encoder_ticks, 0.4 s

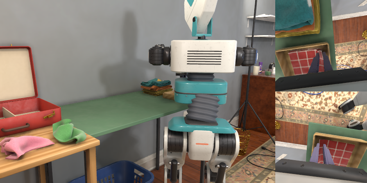R joints 87 19 -94 84 -94 79 -165, 511 -42 42, 7 7 -100, -77 64 -1, 16. L joints 93 3 -108 45 -72 79 89, 593 56 44, -3 -4 -100, 77 -64 0, 16. Torso joints 317. Base. Camera -1312 173 421, 97 13 -20, 13 -99 0
3043,2263,977,3001,983,2952,168,16,3107,2087,815,2562,1227,2951,3065,16,317,0,0,2048

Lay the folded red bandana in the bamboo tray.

3074,2262,993,3010,1004,2986,176,23,3143,2112,826,2609,1232,2964,3085,23,317,0,0,2048
